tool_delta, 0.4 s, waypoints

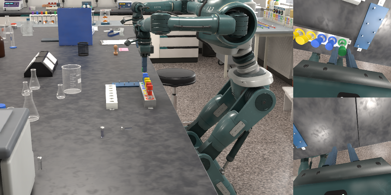R -47 451 2495, 1 100 0, -10 0 100, 33. L -11 501 2126, 1 100 1, -10 0 99, 24. Base. Camera 613, 0 29 96, 100 0 0

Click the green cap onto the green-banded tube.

R500500500 L500500514500500500491 B500500500
